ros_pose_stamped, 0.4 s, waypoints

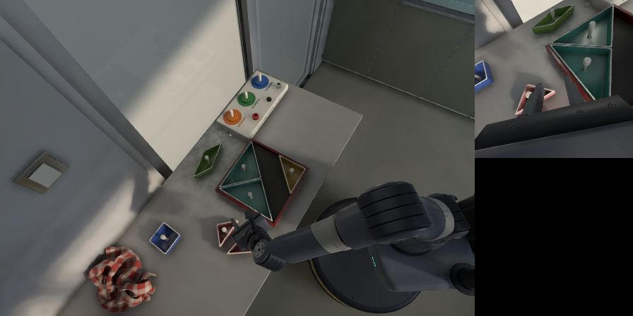R 601 -72 95, 39 -62 -68, -83 -56 3, 39. Base. Camera 515 139 1006, 8 -43 -90, -99 5 -11
pose: {position: {x: 0.6012, y: -0.0722, z: 0.0950}, orientation: {x: 0.811, y: -0.425, z: 0.348, w: 0.202}}
gripper: {position: 0.0387}
base: {forward: 0.0000, left: 0.0000, turn_left: 0.000}

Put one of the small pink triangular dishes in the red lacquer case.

pose: {position: {x: 0.6538, y: -0.0252, z: 0.0937}, orientation: {x: 0.773, y: -0.484, z: 0.341, w: 0.228}}
base: {forward: -0.0002, left: -0.0002, turn_left: 0.000}
